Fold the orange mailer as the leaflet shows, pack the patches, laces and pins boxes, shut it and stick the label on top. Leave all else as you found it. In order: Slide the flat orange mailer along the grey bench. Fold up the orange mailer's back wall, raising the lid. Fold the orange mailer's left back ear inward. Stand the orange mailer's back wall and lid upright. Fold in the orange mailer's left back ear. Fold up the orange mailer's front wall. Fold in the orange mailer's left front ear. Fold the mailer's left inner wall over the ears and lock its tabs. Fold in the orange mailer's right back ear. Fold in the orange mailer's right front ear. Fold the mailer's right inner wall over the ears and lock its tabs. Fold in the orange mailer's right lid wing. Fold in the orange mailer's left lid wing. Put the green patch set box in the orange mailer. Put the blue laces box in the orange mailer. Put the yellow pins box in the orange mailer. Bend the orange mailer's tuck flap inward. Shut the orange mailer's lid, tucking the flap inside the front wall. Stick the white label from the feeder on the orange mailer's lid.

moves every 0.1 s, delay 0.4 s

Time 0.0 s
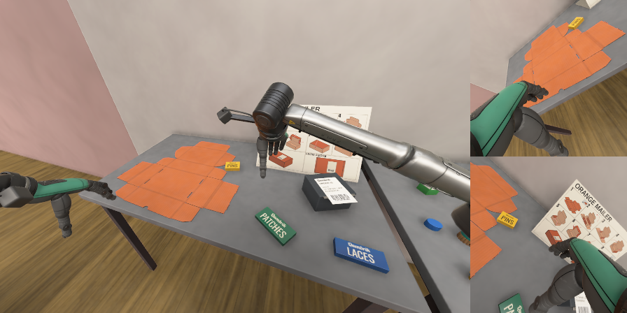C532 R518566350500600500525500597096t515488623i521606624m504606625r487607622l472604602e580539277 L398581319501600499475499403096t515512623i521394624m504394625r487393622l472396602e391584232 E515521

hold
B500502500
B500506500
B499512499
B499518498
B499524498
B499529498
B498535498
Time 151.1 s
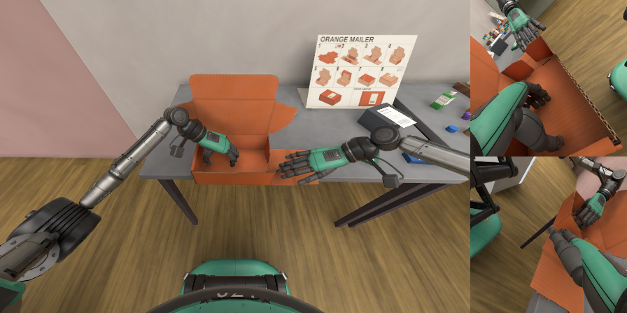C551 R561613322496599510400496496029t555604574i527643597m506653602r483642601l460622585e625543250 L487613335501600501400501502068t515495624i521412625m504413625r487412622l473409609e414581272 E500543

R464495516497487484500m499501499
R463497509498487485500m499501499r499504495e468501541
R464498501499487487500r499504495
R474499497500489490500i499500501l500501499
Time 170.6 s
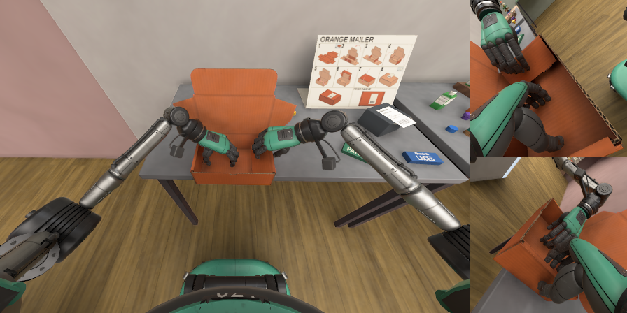C551 R526603336485595526401485496034t515524624i521574625m504572625r488569621l472571609e604576261 L487613335501600501400501502068t515495624i521412625m504413625r487412622l473409609e414581272 E500543

R500509501509501497500t500505500i500496500r500499500l500499500
R500509501509501497500t500506499i500495499m500498500r500498500l500498500
R501510501509501496500t500507499m500498500l500498500
R501510501510501496500t501508498i500495499m500497499r500498500l500498500
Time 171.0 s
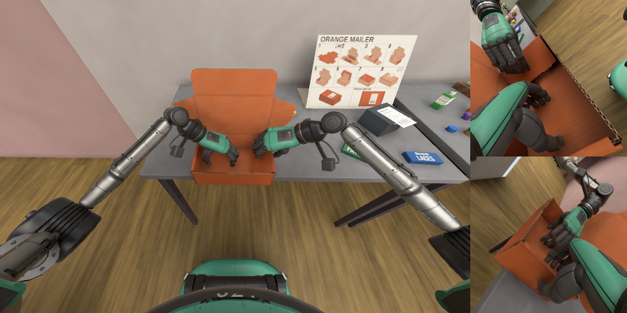C551 R526603336485595528401486496034t515524624i521574625m504572625r488569621l472571609e605576261 L487613335501600501400501502068t515495624i521412625m504413625r487412622l473409609e415581272 E500543

R500510501510501496500t501509498i500495499
R500509502508501497500t501509498i500495500m500498500l500499500
R500507503506501498500t501509498i500495499m500498500
R500504503505501498500t502510498i500495499m500498500r500499500l500499500
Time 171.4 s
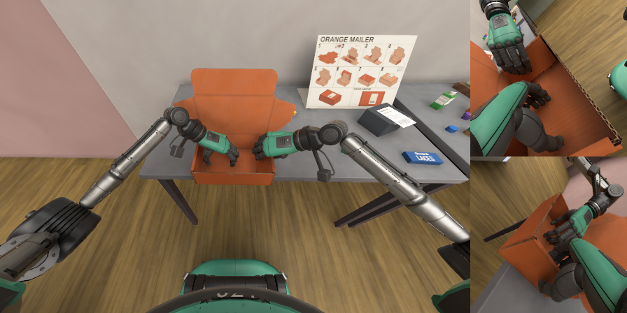C551 R526605336490591540401490496029t515526624i521571625m504570625r488567621l472570609e607576257 L487613335501600501400501502068t515495624i521412625m504413625r487412622l473409609e415581272 E500543

R500503504505501498500t502511498i500494499m500498500l501498500
R501503505505501498500t502512497i500493499m500498500r500499500
R501503506505501498500t501513496i499492498m500497499r500498500l500498500
R502503507505502498500t500514496i499490498m500496499
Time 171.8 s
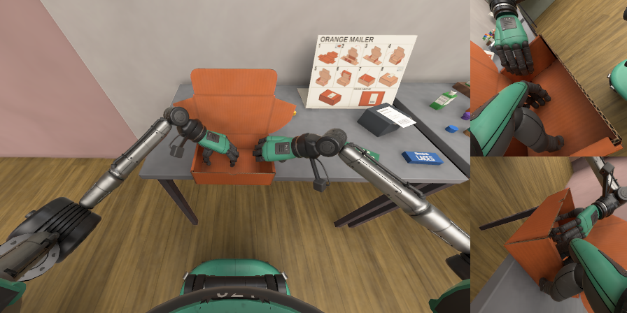C551 R527608337494586551400495497022t515530623i521568624m504567624r488566621l472568609e608576254 L487613335501600501400501502068t515495624i521412625m504413625r487412622l473409609e414581272 E500543

R502503508505502498500t500514496i499489498m500495499
R503503508505501498500t500515496
R503502507504501499500t500516495i499488497m500494498
Rt501517494i500487497
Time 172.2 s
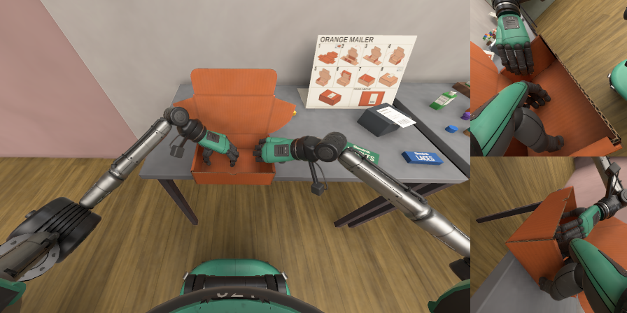C551 R527608338497582557400498498021t516531623i521568624m504566624r488564621l472566609e609577252 L487613335501600501400501501068t514495624i521412625m503413625r487412622l473409609e415581272 E500543

R502500505t501519493i500486496m500493497r500498500l500498500
R502499505
R501498505t501520493i499485496m500492498
R501497504t500521492i499484496m500492497r500497499
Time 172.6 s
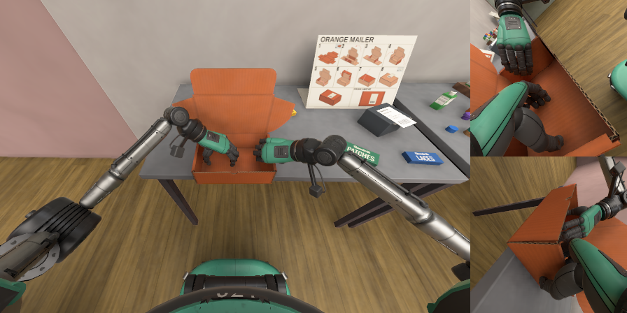C551 R528608339498578562400499499019t516533623i521568625m504566625r488563621l472565609e609577251 L487613335501600501400501501068t514495624i521412625m503412625r487412622l473409609e415581272 E500543

Rt500523491i499483495m500492497
Rt501525490i499483495m501491497
hold
Rt500526490i499482495m500491497l500499500
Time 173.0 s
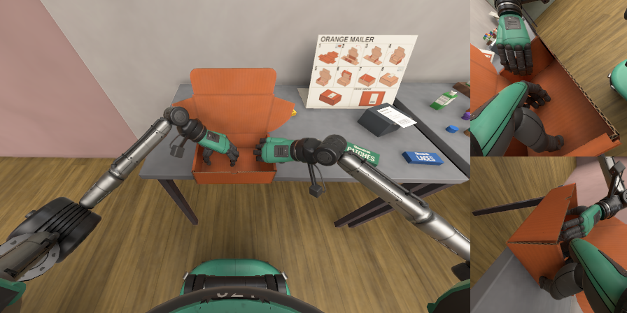C551 R528607339499579562400499499018t516533623i522567625m504565625r488562621l472564609e609577251 L487613335501600501400501501068t515495624i521412625m503412625r487412622l473409609e415581272 E500543

hold
hold
hold
R501496504t500526488i498483494m501491496r500497499
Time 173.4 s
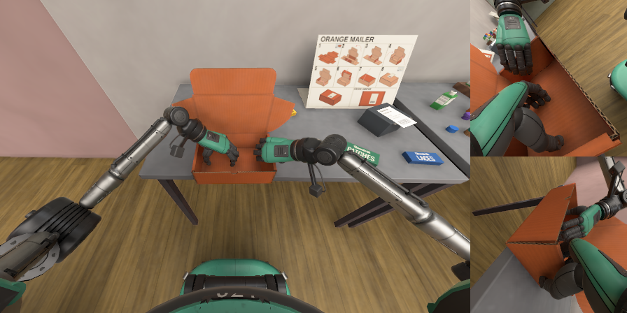C551 R528607339499579562400499499017t517533624i522567625m505565625r488562621l472563609e609577251 L487613335501600501400501501068t515495624i521412625m503412625r487412622l473409609e415581272 E500543

R501494503
Rt500528487i498483494m501490496l501498500
hold
hold
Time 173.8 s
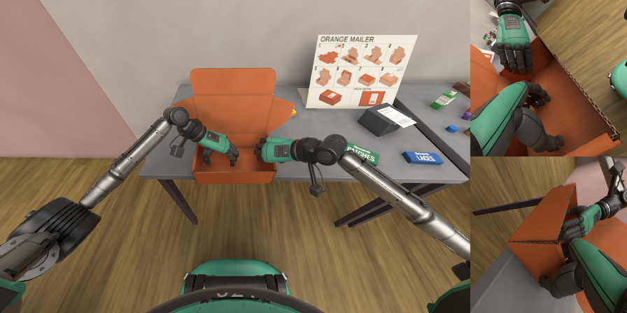C551 R528607339499579562400499499014t517534624i522564625m504563624r488561621l472563609e609577251 L487613335501600501400501501068t515495624i521412625m503412625r487412622l473409609e414581272 E500543

Rt499525489i500490496m500493497r501497499l500498500
hold
hold
R498494502i500489496m500492497l500499500
